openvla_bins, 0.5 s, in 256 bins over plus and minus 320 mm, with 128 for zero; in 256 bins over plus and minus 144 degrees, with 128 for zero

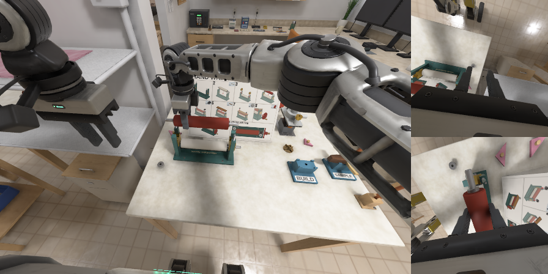R -67 -57 508, 0 67 74, 10 -74 67, 41. L -218 7 307, 0 67 75, -100 -7 6, 34. Base. Head 4 48. Camera 541, 0 -67 -74

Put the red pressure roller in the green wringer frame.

130 147 149 128 128 128 71 128 128 128 128 128 128 78 128 128 128 128 128
